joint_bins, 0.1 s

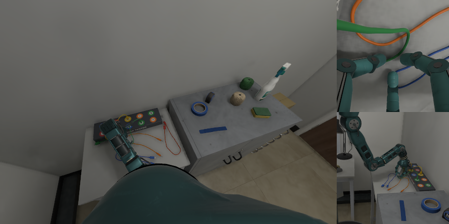R joints -27 20 98 -10 -93 -161, 446 179 20, -24 -3 -97, -97 -9 24, 26, tips 0 -21 152, 19 11 152, -19 11 153. Torso joints 648. Base. Camera 103 -17 735, 59 -14 -79, -23 -97 0

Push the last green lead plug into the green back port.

126 124 134 127 125 129 46 128 128 128 128 128 128 128 128 128 128 128 128 128
